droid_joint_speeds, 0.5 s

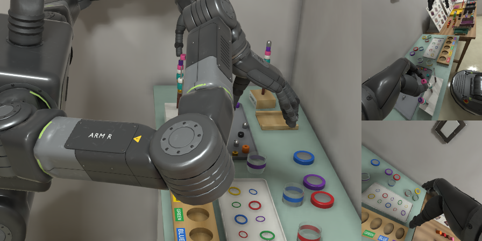R joints 111 35 -72 114 -106 101 -106, 471 -98 1054, 0 0 -100, 100 0 0, 96, tips 15 -12 123, 21 106 124, 4 106 125, -13 107 122, -28 104 102. L joints 107 89 -84 103 129 -80 -21, 374 360 987, -27 -27 -93, -71 71 0, 6, tips 15 -32 125, 15 -60 126, 6 -44 71, -10 -41 63, -22 -39 57. Torso joints 204. Base. Camera 235 -1071 1584, 8 87 -48, 100 -7 4

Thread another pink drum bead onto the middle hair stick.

[0.00, 0.00, 0.00, 0.00, 0.00, 0.00, 0.00, 0.00, 0.000, 0.000, 0.000, 0.000, 0.000, 0.000, 0.000, 0.000, 0.000, 0.000, 0.000, 0.000, 0.000, 0.000, 0.000, -0.07, 0.04, -0.03, 0.12, -0.02, 0.13, 0.01, 1.00, 0.000, 0.000, 0.000, 0.000, 0.000, 0.000, 0.000, 0.000, 0.000, 0.000, 0.000, 0.000, 0.000, 0.000, 0.000, 0.000, 0.000, 0.000, 0.000]
